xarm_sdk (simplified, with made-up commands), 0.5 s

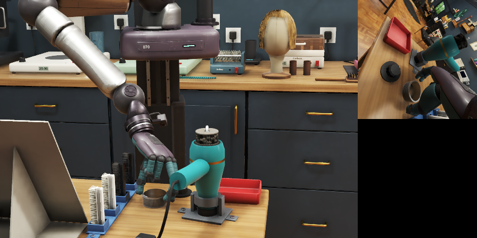R 510 -19 28, 27 -18 -94, 68 74 6, 73, tips 14 1 125, 24 90 125, 6 89 126, -10 41 60, -22 40 54. Base. Camera 1663 -15 497, -97 4 -25, 5 100 -2
arm.set_servo_cartesian([510.1, -19.3, 28.4, 176.6, 18.9, 136.3])
arm.set_gripper_position(647)
arm.move_thumb(14.2, 1.4, 124.7)
arm.move_index(24.0, 89.8, 125.4)
arm.move_middle(6.3, 89.2, 125.6)
arm.move_ring(-9.5, 40.9, 59.9)
arm.move_little(-21.9, 40.4, 54.2)
base.move(0.0, 0.0, 0.0)

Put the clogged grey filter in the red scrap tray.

arm.set_servo_cartesian([514.6, -11.1, 123.5, 176.6, 18.8, 141.6])
arm.set_gripper_position(663)
arm.move_thumb(15.2, 1.6, 124.7)
arm.move_index(24.0, 91.1, 125.5)
arm.move_middle(6.2, 91.6, 125.4)
arm.move_ring(-10.0, 40.7, 64.2)
arm.move_little(-21.0, 38.4, 58.4)
base.move(-0.1, -0.1, 0.0)
